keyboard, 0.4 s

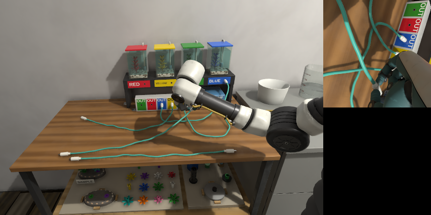R 114 398 705, 58 75 33, -76 35 55, 2, tips 18 34 107, 19 57 108, 7 45 63, -10 43 56, -22 42 51. Base. Camera 466, -2 48 88, 100 4 0

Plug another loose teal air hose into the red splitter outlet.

> a8 r3 w30 k2 q11 x2
